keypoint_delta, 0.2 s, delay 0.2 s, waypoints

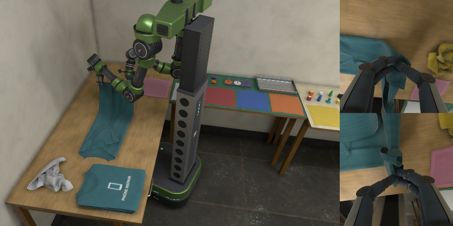R -233 1135 1600, 0 100 0, 21 0 98, 0, tips 0 -8 141, 12 8 145, -12 10 144. L -443 1135 1629, 0 100 0, 8 -1 100, 0, tips 0 7 142, 12 -8 145, -12 -9 145. Base. Camera 2113, 3 65 76, 100 -5 0

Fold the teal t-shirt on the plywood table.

R500499500500501499501501499t500514493i500487494m500486494 L499499500501500499501500499t500485492i500514494m500515493 B500500500
